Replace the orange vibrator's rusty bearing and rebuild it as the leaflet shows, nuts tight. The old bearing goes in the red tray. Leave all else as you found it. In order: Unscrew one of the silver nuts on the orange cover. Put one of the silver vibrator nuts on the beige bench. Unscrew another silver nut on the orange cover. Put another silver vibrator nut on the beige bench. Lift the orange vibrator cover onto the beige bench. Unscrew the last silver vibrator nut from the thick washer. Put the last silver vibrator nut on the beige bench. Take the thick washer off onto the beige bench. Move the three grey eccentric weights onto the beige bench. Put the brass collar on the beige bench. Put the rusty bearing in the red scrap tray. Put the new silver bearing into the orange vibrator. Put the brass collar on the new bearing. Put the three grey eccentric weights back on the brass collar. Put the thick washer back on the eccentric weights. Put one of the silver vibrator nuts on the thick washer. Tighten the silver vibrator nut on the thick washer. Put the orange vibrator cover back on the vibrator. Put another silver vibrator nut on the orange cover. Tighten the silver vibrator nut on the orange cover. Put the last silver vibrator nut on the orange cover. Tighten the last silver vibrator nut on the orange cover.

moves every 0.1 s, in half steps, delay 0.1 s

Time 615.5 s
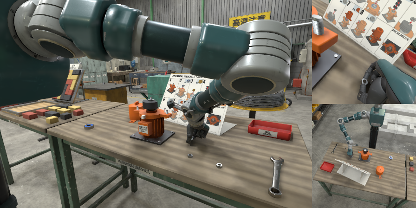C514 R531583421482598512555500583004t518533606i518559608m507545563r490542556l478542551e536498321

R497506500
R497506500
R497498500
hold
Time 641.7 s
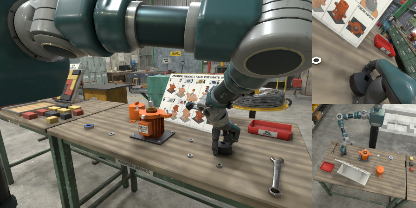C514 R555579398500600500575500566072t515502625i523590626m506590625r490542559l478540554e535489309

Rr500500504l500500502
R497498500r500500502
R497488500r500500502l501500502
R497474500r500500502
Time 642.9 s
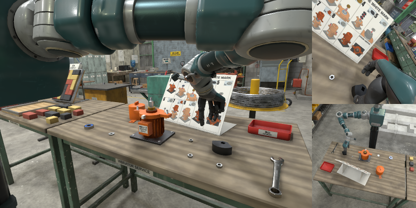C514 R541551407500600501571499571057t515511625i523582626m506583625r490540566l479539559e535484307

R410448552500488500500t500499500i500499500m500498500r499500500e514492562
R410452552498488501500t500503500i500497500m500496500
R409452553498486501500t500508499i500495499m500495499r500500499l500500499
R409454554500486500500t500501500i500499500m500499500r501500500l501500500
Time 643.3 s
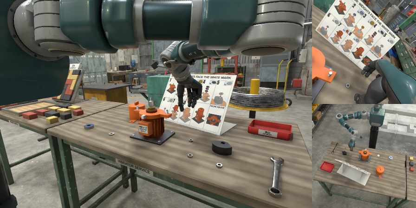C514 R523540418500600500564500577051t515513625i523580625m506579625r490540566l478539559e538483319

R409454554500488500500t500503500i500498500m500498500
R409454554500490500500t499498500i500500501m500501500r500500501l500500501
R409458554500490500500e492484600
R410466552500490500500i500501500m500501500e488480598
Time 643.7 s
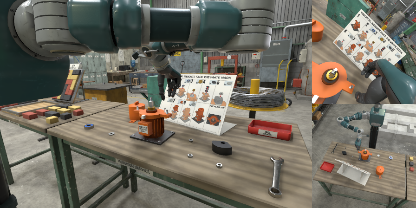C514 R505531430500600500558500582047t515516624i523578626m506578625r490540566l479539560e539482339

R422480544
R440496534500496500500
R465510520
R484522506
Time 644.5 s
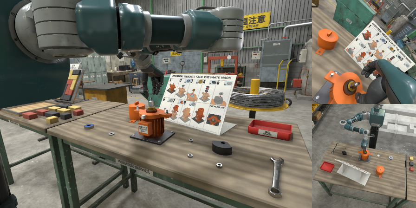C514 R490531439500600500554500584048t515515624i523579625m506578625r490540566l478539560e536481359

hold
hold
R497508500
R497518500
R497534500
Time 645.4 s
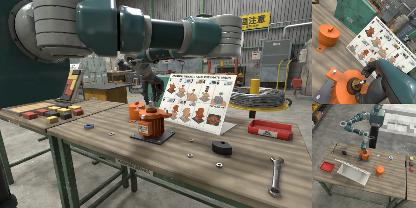C514 R490540439500600500554500584048t515515624i523579625m506578625r490540566l478539560e536486359

R497524500500500500500
R497512500
R497502500
hold
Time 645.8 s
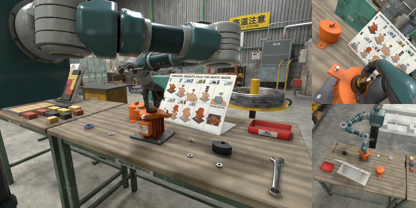C514 R490547439500600500554500584048t515515624i523579625m506578625r490540566l478539560e535489359

Rt500503500i500497500m500498500
Rt500505500i500495500m500495500
Ri500495500
Rt500504500i500495500m500495500
Rt500504500i500495500m500496500
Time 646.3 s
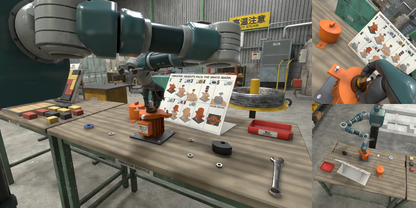C514 R490547439500600500554500584040t515519624i523574626m506574625r490540566l478539560e535489359

Ri500495500m500501500
Rt500504500i500495500m500502500
Rt500504500i500499500m500502500
Rt500504500i500500499
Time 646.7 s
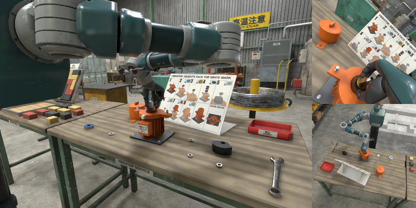C514 R490547439500600500554500584034t515523624i524570626m506574625r490540566l478539560e535489359

Rt500502500i500496499m500498500
Rt501506498i500494499m500496499r500500498l501500498
Rr500500497
Rt501506499i500495500r500500497l500500497
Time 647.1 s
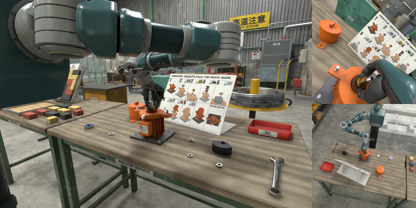C514 R490547439500600500554500584029t515525624i524568625m506572625r490540566l479539559e535489359

R497494500t500506499i499495499m500498500r500500497
R497488500t500504499i499496499m500499500r500500497l500500498
R497474500t500504499r500500497l501501498
R496462498t501505499i499495499m500499500r500500497l501501498
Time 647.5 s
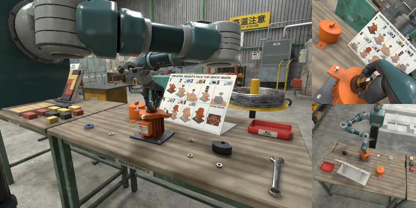C514 R490546439500600500554500584026t515527624i524567625m506569624r490540562l478539556e535489359

R496452498l500501498
R497446500r500501498l500500498
R497448500
R497456500
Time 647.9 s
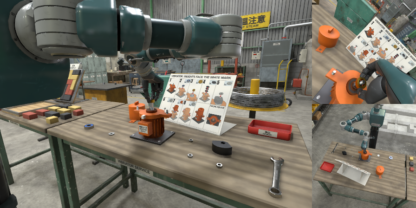C514 R490536439500600500554500584026t515527624i523567626m506568624r490541559l479540553e536484359

R497470500i500494499r499501499l500501499
R497482500
R497492500
hold
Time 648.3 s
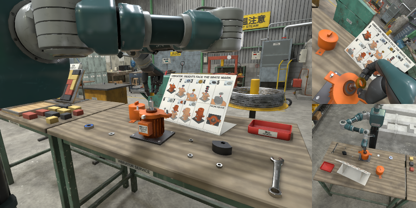C514 R490530439500600500554500584026t515526624i524567626m506568624r490542558l478541552e536481359

R496498498
hold
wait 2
R494486502
R490476506
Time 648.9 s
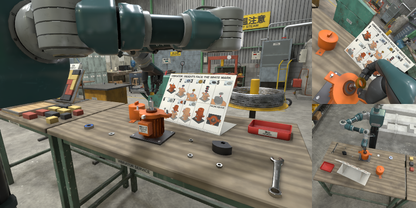C514 R490529439500600500554500584026t515526624i524567626m506568624r490542557l478541552e536481359

R473476518
R455488531
R437510547
R425534557t502506499
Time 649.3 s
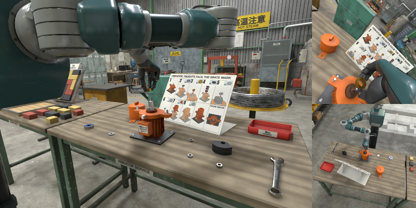C514 R485525443500600500554500584026t515526624i524567626m506568624r490542557l478541552e533479366

R421554561
R422562560t502507499i499493498m500499500
R426568555501502502500t502508499r500501499
R429570552t501509499i498492498m500498500l500500499
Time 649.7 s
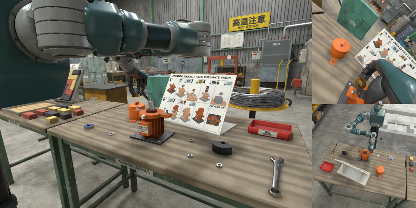C514 R469535456500600499554500584026t515527624i524567626m506568624r490542557l478541552e523484385

R433578551t502511498i498491498r500501499
R436584548502500499500t502512497m500498499
R445592540t502512497i499490497m500498499
R455598534t502514497i499488497m500496499r500500499
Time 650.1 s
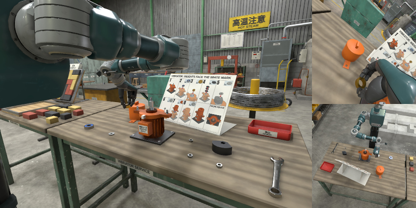C514 R456552467500600499555500584024t515527624i524567626m506566624r490543556l478541551e510493398

R472596522
R484588512i498488497
R493566504
R497540500
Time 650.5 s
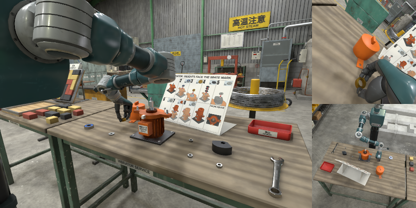C514 R449572473500600500554500584023t515527625i524566626m506565624r490543556l478541551e500504402

R499518498
Rt501510497i499490497m500501500l500501500
hold
R499498498
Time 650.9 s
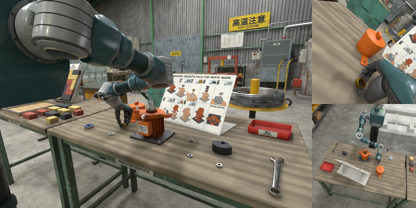C514 R449577473500600500554500584024t515527625i524566626m506565624r490543556l478542551e499507402

Rt502510498m500499500
Rt502506499i498493498m500500501
R499500498r500500501l501499501
R499502498t502507499
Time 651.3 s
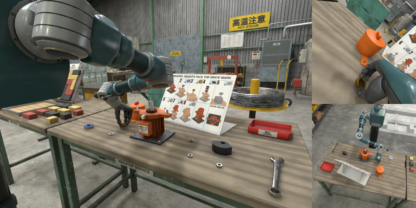C514 R449577473500600500554500584024t515526624i524566626m506566624r490543556l478542551e499507402

R499506498m500500499r500500501
R497506500
R497506500r500500501
R499504498
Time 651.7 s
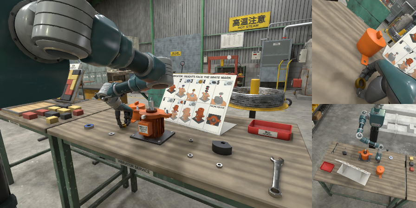C514 R449578473500600500554500584025t515526625i524566626m506566624r490543557l478541552e499507402

R499504498
R499506498
R499500498t501509498m500499500
Rt501510498i499492498r500500499
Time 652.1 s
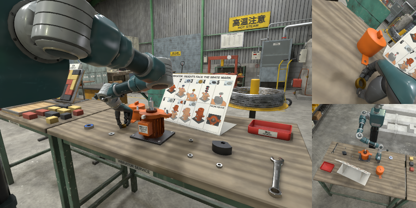C514 R448579473500600500554500584025t515526625i524566626m506566624r490543558l478541552e498507402

hold
Rr500500498l500501499
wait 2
Rt501508498i499493498
Rt500503500i500498500
Rt500499500i500501500m500501500
Rt500499500i500501500
Rt500498500i500502500m500502500
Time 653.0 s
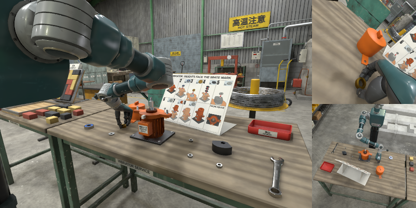C514 R449579473500600500554500584026t515525625i524567626m506566624r490543556l478542551e499507402

Rt500498500i500502500m500503500
Rt500494500i500506500m500506501r500500501l500499501
Rt500491500i500507500m500507501r500497503l500500503
Rt500491500r500498506l500499504
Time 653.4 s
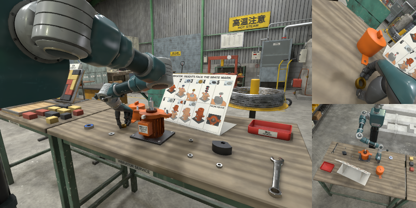C514 R449579473500600500554500584034t515522625i524572626m506571625r490542557l478541551e499507402

Rt500494499r500499504l501498506
Rt500499499i500501499r500500503
Rt500502500r500500502l500500502
R499498498t500501500i500503499m500503500r500500502l500500502
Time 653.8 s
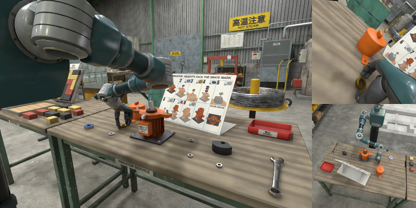C514 R449579473500600500554500584044t515515624i524575625m506575625r490540562l478540558e499507402

R497488500t500494500i500508500m500509500r500500502
R499472498t500488500i500513500m500513500r500500502
R503448495r500500502
R511428488i500505500r500500502
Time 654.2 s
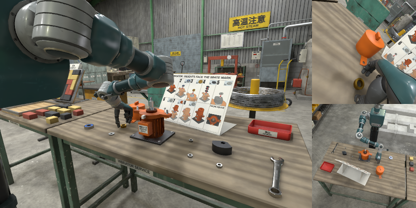C514 R449575472500600500554500584062t515508624i524586625m506585625r490540565l478540559e499506402

R527414476m500502500l501499500
R543410465
R555412457
R561418452
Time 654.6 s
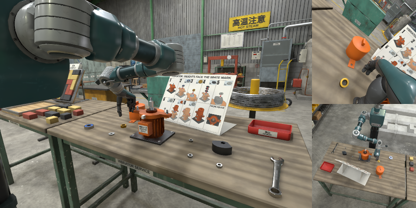C514 R456557467500600501555499584069t515504624i524589625m507589625r490540566l479539559e508496399

R564424446
R566426445e564460433
R570430444e562462425
R570432444e558462420
